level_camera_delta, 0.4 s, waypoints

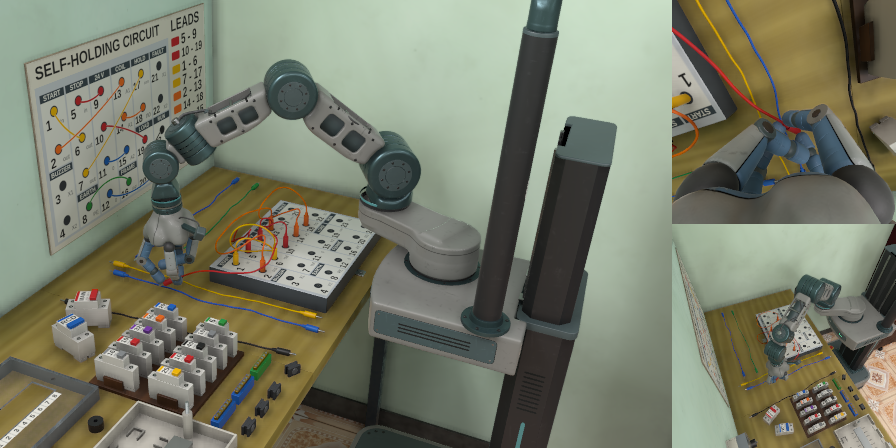R -281 857 1338, 9 100 0, -99 9 -7, 0, tips 0 28 121, 10 0 156, 0 37 156, -10 0 156. Base. Camera 870, 3 47 88, 100 -6 0

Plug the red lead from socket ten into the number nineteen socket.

R540410530501521503501t500500500i485500491m500510503r517500489 B500500500
